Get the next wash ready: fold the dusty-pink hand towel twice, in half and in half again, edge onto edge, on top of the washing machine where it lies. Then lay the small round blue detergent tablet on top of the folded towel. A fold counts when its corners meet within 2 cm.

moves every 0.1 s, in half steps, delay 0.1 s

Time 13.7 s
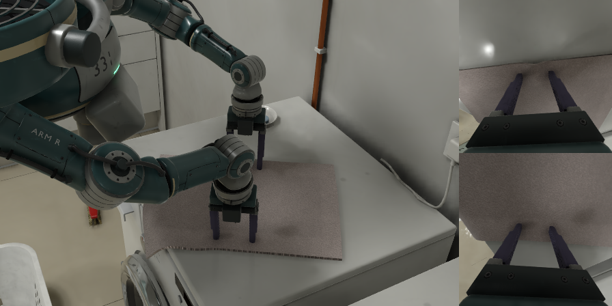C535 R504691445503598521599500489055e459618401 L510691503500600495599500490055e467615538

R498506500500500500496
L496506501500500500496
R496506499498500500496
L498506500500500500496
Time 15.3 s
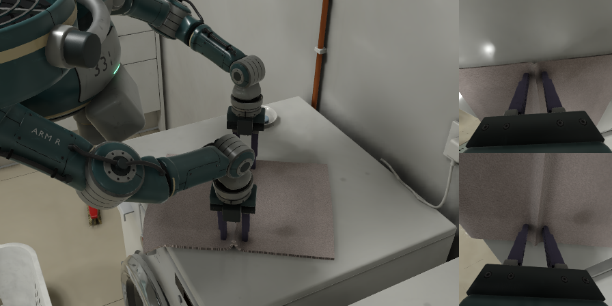C535 R504691445503598521599500490026e459618401 L510691503500600495599500490026e467615538

R498506500500500500496
L496508499500500502496
R496506499500500500496 L496506499500500502500
L498506500500500500496
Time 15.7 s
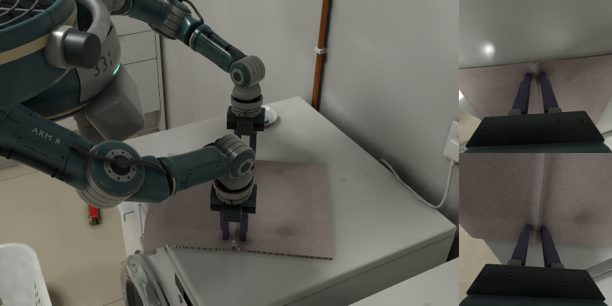C535 R504691445503598521599500490018e459618401 L510691503499600495599500490019e468615538

R497506497500500500496
L496506501500500500496
R499506498498500500496
L498506501500500502497
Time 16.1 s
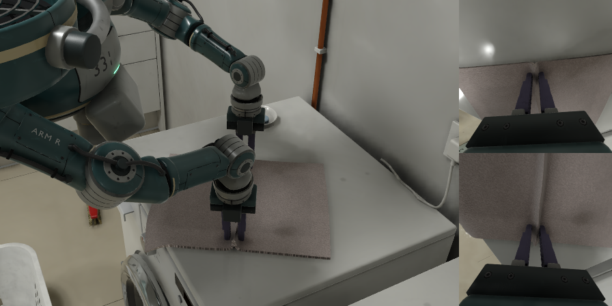C535 R504691445503598521599499490012e459618401 L510691503500600495599499490012e467615538

R497506497500500500497
L496506501500500500497
R497508497500502502497
hold
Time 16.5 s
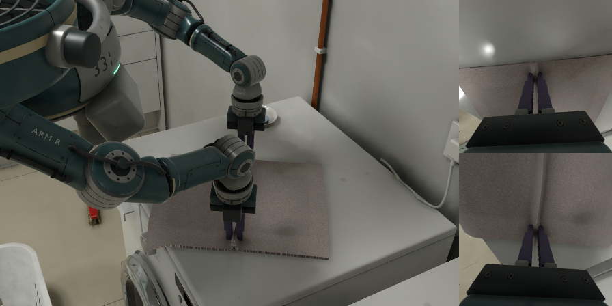C535 R504691445503598521599499490005e459618401 L510691503500600495599499490006e467615538

hold
L496508499501500502497
hold
hold
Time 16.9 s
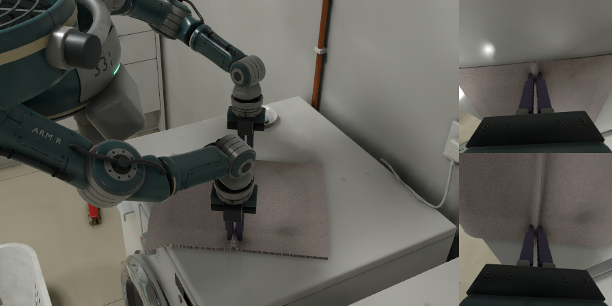C535 R504691445502598521599500490005e459618402 L510691503500600495599500490005e468615538

R494494499 L496494501
R492478498 L496478501500502500500
R494458499500502500500 L498458501500504500506
R496440499500504500500 L504438501500504500500
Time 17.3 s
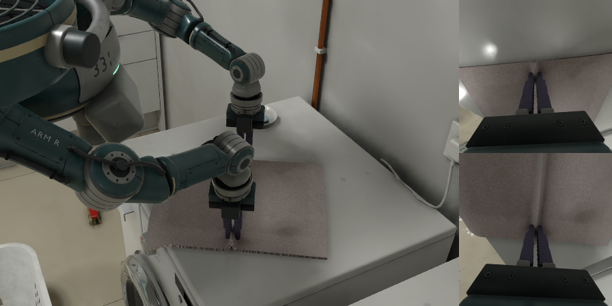C535 R503687445503598520599500489005e459618399 L510687503500600495599500488005e468613539

R490424500500508500500 L506420501500506500500
R484410500500510500500 L506408499500510502500
R479404503500514500500 L506404499500514502500
R476402505500516502500 L509402496500516502500
